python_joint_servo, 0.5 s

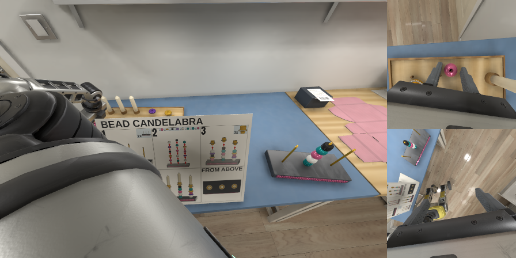R joints -9 137 38 86 -42 110 -154, 346 -312 523, 0 0 -100, 0 -100 0, 110. L joints 96 111 -129 78 -115 59 104, 107 731 30, -22 37 -90, 86 51 0, 44. Torso joints 464. Base. Head 44 48. Camera 97 55 516, 48 47 -74, 70 -72 0
right.servo_j([-0.157, 2.392, 0.671, 1.505, -0.727, 1.920, -2.691])
right.gripper.move(0.110)
left.servo_j([1.680, 1.934, -2.259, 1.368, -2.002, 1.032, 1.812])
left.gripper.move(0.044)
torso.move(0.464)
base.move(0.000, 0.000, 0.000)
head.move(0.769, 0.833)

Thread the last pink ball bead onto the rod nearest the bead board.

right.servo_j([-0.156, 2.387, 0.669, 1.513, -0.729, 1.916, -2.689])
left.servo_j([1.679, 1.959, -2.220, 1.397, -2.022, 1.064, 1.798])
left.gripper.move(0.020)
torso.move(0.466)
head.move(0.767, 0.832)
